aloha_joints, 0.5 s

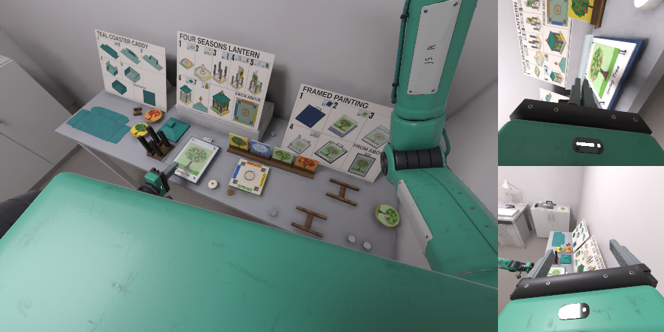R joints 63 5 -23 104 -111 79 -25, 596 67 660, 29 92 -26, 93 -20 32, 110. L joints -38 38 1 107 34 13 88, 422 408 89, 96 -18 -20, -19 4 -98, 3. Torso joints 777. Base. Camera 119 20 771, 48 13 -87, 26 -97 0
[-0.665, 0.663, 0.009, 1.868, 0.595, 0.220, 1.539, 0.03, 1.096, 0.080, -0.402, 1.820, -1.944, 1.372, -0.429, 1.00, 0.777, 0.000, 0.000, 0.000]

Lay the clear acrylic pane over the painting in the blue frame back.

[-0.642, 0.644, -0.013, 1.830, 0.586, 0.260, 1.531, 0.00, 1.096, 0.080, -0.402, 1.821, -1.944, 1.372, -0.428, 1.00, 0.777, 0.000, 0.000, 0.000]
